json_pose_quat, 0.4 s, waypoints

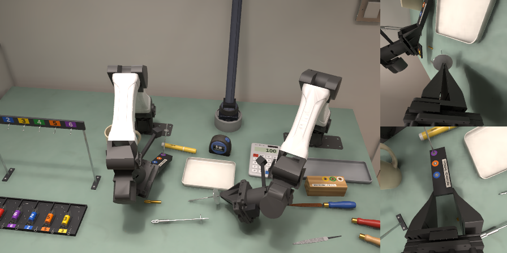R 313 -225 52, -47 12 -87, 28 96 -2, 40. L 383 2 51, -9 -86 -50, 9 49 -87, 2. Camera 1100 -7 891, -76 -9 -64, -12 99 0
{"right": {"position": [0.313, -0.225, 0.052], "rotation": [0.249, -0.137, -0.959, -0.026], "gripper": 0.040}, "left": {"position": [0.383, 0.002, 0.051], "rotation": [0.013, -0.063, -0.862, 0.502], "gripper": 0.002}}

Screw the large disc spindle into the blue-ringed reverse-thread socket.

{"right": {"rotation": [0.249, -0.137, -0.958, -0.026], "gripper": 0.029}, "left": {"position": [0.378, 0.012, 0.132], "rotation": [0.023, -0.053, -0.884, 0.464], "gripper": 0.000}}
